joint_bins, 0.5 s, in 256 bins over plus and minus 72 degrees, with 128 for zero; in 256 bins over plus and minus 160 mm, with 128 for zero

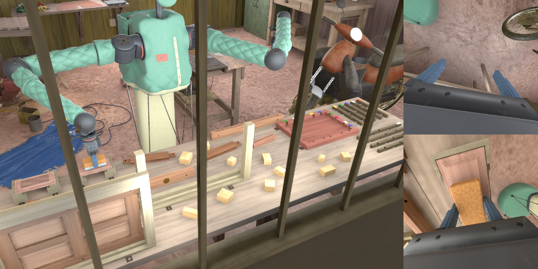R joints 62 92 -78 119 83 -75 -58, 541 -595 80, 0 0 -100, -100 8 0, 54. L joints 87 15 80 124 87 101 41, 246 766 286, 0 0 -100, 0 100 0, 110. Torso joints 669. Base. Camera 1905 -813 1038, -73 43 -54, 51 86 0

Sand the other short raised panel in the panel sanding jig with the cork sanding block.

128 128 128 128 128 128 128 102 128 128 128 128 128 128 128 255 128 128 128 128
